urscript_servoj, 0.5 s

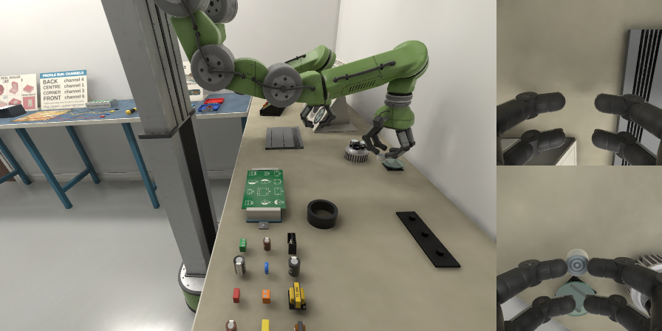R joints -5 16 43 43 134 127 8, 598 -157 70, 0 -1 -100, -66 75 -1, 15, tips 18 -17 131, 18 14 131, -18 11 130, -18 -11 130. L joints -14 -21 60 70 54 -141 67, 445 109 61, 0 0 -100, -100 2 0, 24, tips 18 20 130, 18 -20 131, -18 -20 131, -18 20 131. Torso joints 774. Base. Camera 273 -784 413, -12 85 -51, 99 9 -8
servoj([-0.0806, 0.2859, 0.7508, 0.7446, 2.3442, 2.2227, 0.1385]) # right
rq_move(224) # right
set_thumb([0.018, -0.017, 0.131]) # right
set_index([0.018, 0.014, 0.131]) # right
set_middle([-0.018, 0.011, 0.130]) # right
set_ring([-0.018, -0.011, 0.130]) # right
servoj([-0.2395, -0.3725, 1.0554, 1.2258, 0.9497, -2.4542, 1.1655]) # left
rq_move(207) # left
set_thumb([0.018, 0.020, 0.130]) # left
set_index([0.018, -0.020, 0.131]) # left
set_middle([-0.018, -0.020, 0.131]) # left
set_ring([-0.018, 0.020, 0.131]) # left
set_torso([0.774])
set_base([0.000, 0.000, 0.0000])

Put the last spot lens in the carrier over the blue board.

servoj([-0.2670, 0.2113, 0.8589, 0.7961, 2.2416, 2.3832, 0.2179]) # right
rq_move(254) # right
set_thumb([0.018, -0.013, 0.129]) # right
set_index([0.018, 0.008, 0.128]) # right
set_middle([-0.018, 0.009, 0.128]) # right
set_ring([-0.018, -0.009, 0.129]) # right
servoj([-0.2395, -0.3714, 1.0545, 1.2253, 0.9493, -2.4533, 1.1649]) # left
set_thumb([0.018, 0.021, 0.130]) # left
set_base([0.000, 0.000, -0.0001])
